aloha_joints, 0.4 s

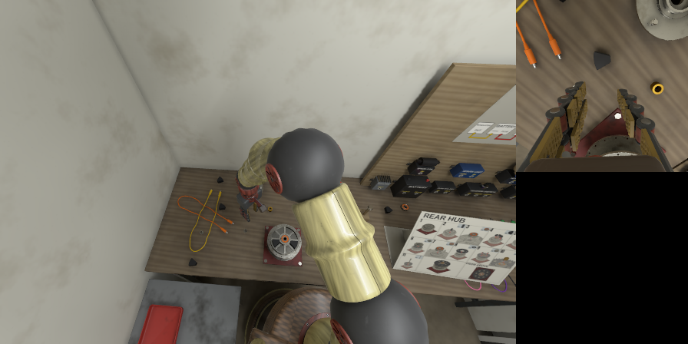R joints -47 24 30 98 0 29 -16, 391 382 101, -1 -2 -100, 89 -46 0, 43. Torso joints 293. Base. Camera 44 222 972, 53 19 -82, 35 -94 0
[-0.814, 0.416, 0.521, 1.719, -0.006, 0.502, -0.276, 0.33, 0.293, 0.000, 0.000, 0.000]

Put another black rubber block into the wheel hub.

[-0.830, 0.530, 0.516, 1.609, -0.008, 0.486, -0.365, 0.33, 0.293, 0.000, 0.000, 0.000]
